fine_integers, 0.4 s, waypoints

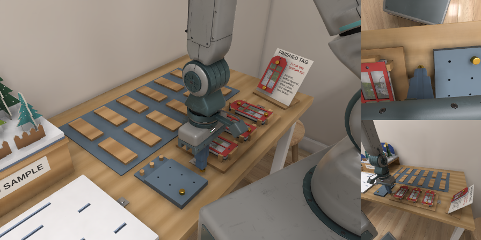R 350 89 22, -1 0 -100, -35 94 0, 0. Base. Camera -57 378 496, 71 -40 -58, -49 -87 1
34968,8915,2248,5495,-30838,47,0,0,0,0

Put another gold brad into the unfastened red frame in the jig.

34120,8606,2635,5484,-30830,47,0,0,0,4
